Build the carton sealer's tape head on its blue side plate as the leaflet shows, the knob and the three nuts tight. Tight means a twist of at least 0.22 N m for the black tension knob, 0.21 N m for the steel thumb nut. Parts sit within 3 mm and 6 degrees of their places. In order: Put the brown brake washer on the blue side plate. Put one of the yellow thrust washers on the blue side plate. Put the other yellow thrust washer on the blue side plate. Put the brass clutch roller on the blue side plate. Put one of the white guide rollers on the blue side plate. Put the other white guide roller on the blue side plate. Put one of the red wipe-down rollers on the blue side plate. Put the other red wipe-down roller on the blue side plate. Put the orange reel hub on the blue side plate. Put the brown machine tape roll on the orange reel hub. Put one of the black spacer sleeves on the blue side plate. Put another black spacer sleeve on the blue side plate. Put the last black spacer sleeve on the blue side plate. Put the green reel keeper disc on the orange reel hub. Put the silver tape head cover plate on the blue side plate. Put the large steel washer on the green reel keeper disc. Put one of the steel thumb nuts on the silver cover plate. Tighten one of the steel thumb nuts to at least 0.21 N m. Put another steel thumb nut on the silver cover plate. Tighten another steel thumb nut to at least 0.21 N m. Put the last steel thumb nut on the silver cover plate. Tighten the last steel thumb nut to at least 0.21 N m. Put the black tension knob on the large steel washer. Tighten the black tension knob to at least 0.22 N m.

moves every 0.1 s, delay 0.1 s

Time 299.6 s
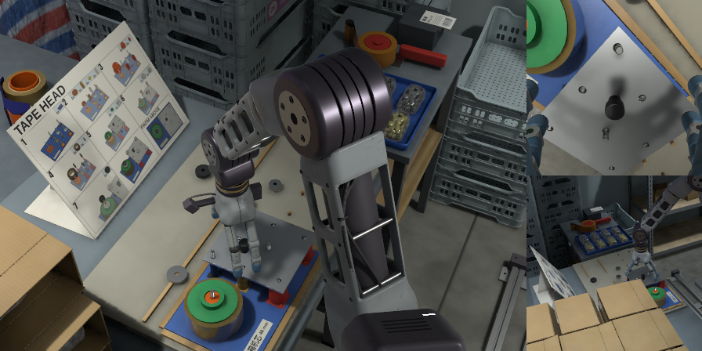C546 R488758458501600500468500595126t519425646i518574647m482574646r482426646e521627403

R495500499t500513500i500491500m500490500r500510500
R492500499500501500500t500510500i500490500m500489500r500511500
R489501499500504500500t500507500i500489500m500489500r500511500
R486502499500507500500t500505500i500489500m500489500r500511500
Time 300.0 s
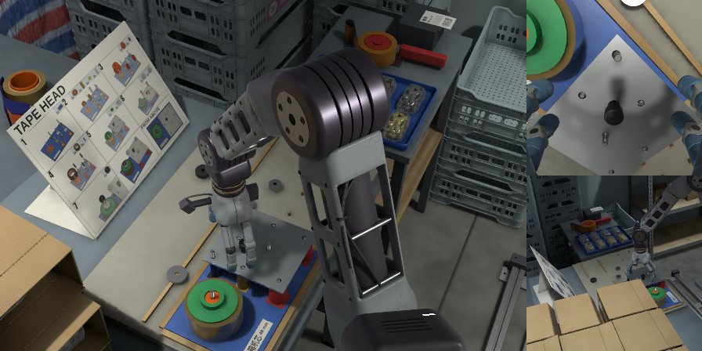C546 R485758458500600500469500595107t519440647i518563647m482562647r482438647e520627403

R485503499500509500500t500504500i500489500m500489500r500511500
R485504499500510500500t500505500i500488500m500489500r500511500
R485504498500510501500t500506500i500488499m500489498r500512497
R485505499500510501500t500507500i500488494m500488493r500512492
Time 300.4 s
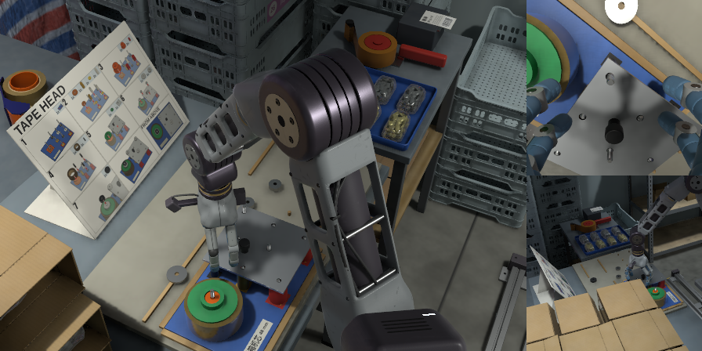C546 R479760458500600500482500598087t519446647i518549647m482549647r482451647e517628404

R485505499500510500500t500508500i500489490m500488489r500512488
R485506499500511500500t500509498i500489486m500489486r500510487
R485506498500510500500t500509494i500490489m500490490r500510491
R485507499500510501500t500509491i500491493m500497494r500504495
